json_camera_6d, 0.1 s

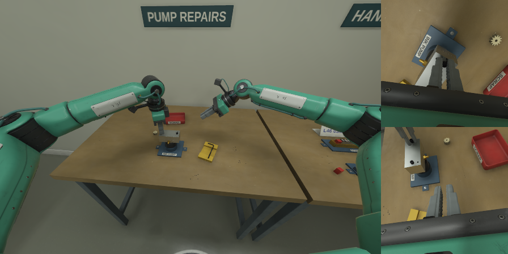R 63 -55 619, -75 47 46, 10 -62 78, 8. L -137 17 596, 1 78 62, -29 -59 75, 8. Camera 1322, 0 -78 -62
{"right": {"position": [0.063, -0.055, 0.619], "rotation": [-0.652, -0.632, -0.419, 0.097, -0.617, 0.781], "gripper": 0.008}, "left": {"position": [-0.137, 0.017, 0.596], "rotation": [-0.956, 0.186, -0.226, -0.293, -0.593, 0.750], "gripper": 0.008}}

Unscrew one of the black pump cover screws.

{"right": {"position": [0.063, -0.055, 0.619], "rotation": [-0.652, -0.632, -0.419, 0.097, -0.618, 0.780], "gripper": 0.009}, "left": {"position": [-0.136, 0.017, 0.595], "rotation": [-0.998, 0.048, -0.052, -0.070, -0.618, 0.783], "gripper": 0.018}}
